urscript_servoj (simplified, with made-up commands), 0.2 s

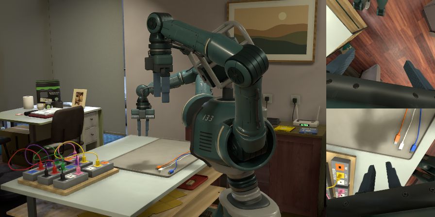R joints 32 126 -52 103 -52 72 86, 251 -551 183, 5 17 -99, -96 27 0, 24. L joints 162 37 -115 95 -33 109 -125, 305 178 471, 0 0 -100, 0 100 0, 110. Torso joints 428. Base. Camera 533 1310 633, -20 -96 -17, -98 20 -1
right: servoj([0.5656, 2.1987, -0.9039, 1.8040, -0.9134, 1.2579, 1.5052])
right: rq_move(199)
left: servoj([2.8344, 0.6446, -2.0074, 1.6639, -0.5743, 1.8943, -2.1789])
left: rq_move(0)
set_torso([0.428])
set_base([0.000, 0.000, 0.0000])

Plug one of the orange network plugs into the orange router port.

right: servoj([0.6689, 2.2513, -1.1256, 1.8374, -0.8233, 1.1728, 1.4720])
set_base([0.000, 0.000, 0.0004])
